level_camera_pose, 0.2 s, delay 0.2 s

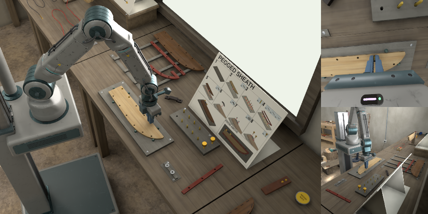R -55 1346 1111, 0 100 0, 55 0 -84, 5. Base. Camera 2190, -1 75 66, 100 1 0
R486837528500600500555500416005 B500500500

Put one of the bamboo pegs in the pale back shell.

R486839528500600500555500416000
